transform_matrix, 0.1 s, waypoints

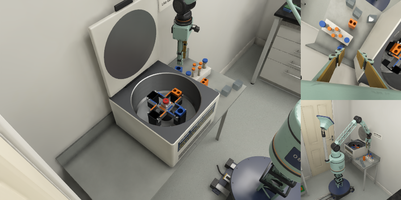R -17 -782 255, 1 1 -100, 94 35 2, 54. Base. Camera 875 -159 1167, -45 -46 -77, -66 74 -6
matrix: -0.352 0.936 0.014 -0.017 0.936 0.352 0.013 -0.782 0.007 0.018 -1.000 0.255; gripper: 0.054
base: 0.000 0.000 0.000

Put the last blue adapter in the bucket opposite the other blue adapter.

matrix: -0.303 0.953 -0.002 -0.037 0.953 0.303 0.000 -0.800 0.001 -0.002 -1.000 0.233
